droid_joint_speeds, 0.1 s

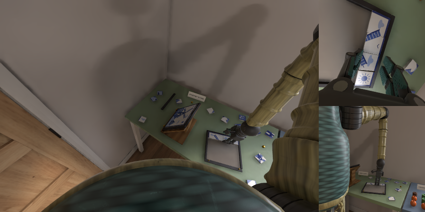R joints 118 38 -19 119 -35 20 -73, 479 -527 42, 25 3 -97, 89 -41 21, 57. Torso joints 819. Camera 126 -6 883, 63 -8 -77, -12 -99 0

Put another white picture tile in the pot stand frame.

[0.01, -0.04, -0.02, 0.04, 0.03, 0.04, -0.01, 0.50, 0.000]
